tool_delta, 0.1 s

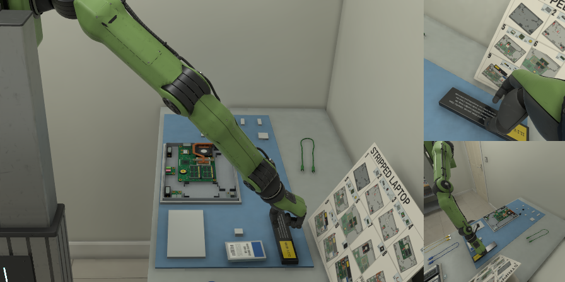R 231 921 1175, -6 98 17, 100 5 8, 19, tips 15 23 124, 15 71 125, 6 44 74, -10 40 66. Base. Camera 978, 2 49 87, 100 -4 0

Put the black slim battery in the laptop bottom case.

R499500505499500501501t500500500i499499500m500500500r500500500 B500500500
